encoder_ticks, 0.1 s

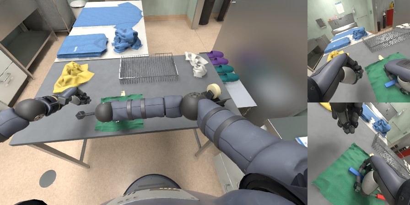R joints 60 -6 -93 80 24 -83 89, 484 160 846, 0 0 -100, 100 5 0, 3, tips 18 33 106, 18 58 108, 7 45 63, -10 42 56, -22 42 51. L joints 26 72 -46 117 42 -33 59, 520 272 938, 19 -37 -91, -98 0 -20, 0, tips 14 -43 123, 22 -52 126, 4 -50 125, -13 -51 122, -27 -53 109. Torso joints 737. Base. Head -6 54. Camera 123 -7 1438, 58 -6 -81, -10 -99 0
2733,1975,992,2954,2317,1099,3055,3,18,33,106,18,58,108,7,45,63,-10,42,56,-22,42,51,2347,2873,1530,3376,2527,1678,2725,0,14,-43,123,22,-52,126,4,-50,125,-13,-51,122,-27,-53,109,737,0,0,2048,1982,2666

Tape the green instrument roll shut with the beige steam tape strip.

2728,1952,998,2924,2312,1092,3061,0,18,37,104,19,52,104,7,45,63,-10,43,56,-21,41,51,2346,2872,1530,3376,2526,1679,2725,0,15,-45,123,21,-48,125,4,-49,125,-13,-51,122,-27,-53,109,737,0,0,2048,1980,2665
